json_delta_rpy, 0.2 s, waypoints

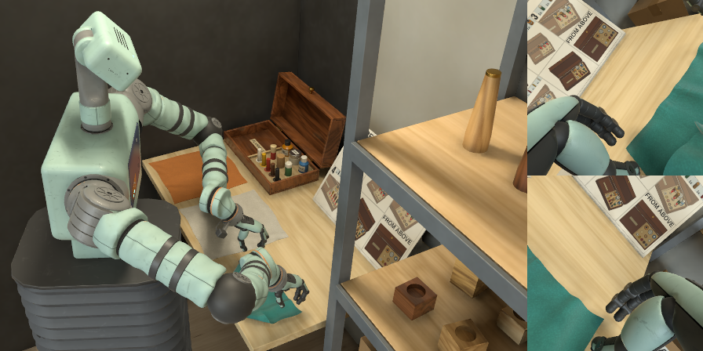R 449 -101 53, 0 0 -100, 91 40 0, 29, tips 12 19 104, 18 60 106, 3 61 105. L 364 98 61, 0 0 -100, -99 -17 0, 30, tips 13 -18 104, 17 -60 105, 3 -60 105. Base. Camera 313 -1149 1218, 5 81 -59, 100 -6 0

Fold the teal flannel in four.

{"right": {"position": {"x": 1.1, "y": 7.4, "z": -7.5}, "rotation": {"roll": 0.0, "pitch": 0.1, "yaw": -1.0}, "grip": 0.37, "thumb": {"thumb_x": -0.5, "thumb_y": -0.7, "thumb_z": 0.3}, "index": {"index_x": 0.0, "index_y": -0.2, "index_z": 0.0}, "middle": {"middle_x": 0.1, "middle_y": 0.5, "middle_z": 0.6}}, "left": {"position": {"x": 6.5, "y": 14.0, "z": -12.5}, "rotation": {"roll": 0.0, "pitch": 0.1, "yaw": 4.5}, "thumb": {"thumb_x": -0.1, "thumb_y": -0.1, "thumb_z": 0.0}, "index": {"index_x": 0.1, "index_y": -0.5, "index_z": 0.0}, "middle": {"middle_x": 0.0, "middle_y": -0.2, "middle_z": 0.0}}}
